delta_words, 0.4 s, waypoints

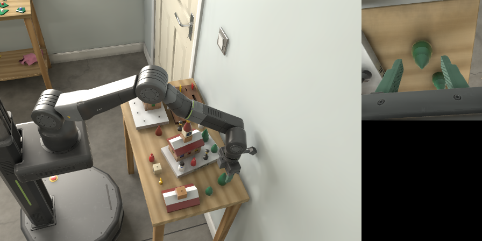R 274 1203 721, 0 100 0, 30 0 -96, 58. Base. Camera 1273, 6 77 64, 100 -7 0

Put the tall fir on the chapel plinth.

R down 56 away 1 tipaway 0 close 24 B500500500
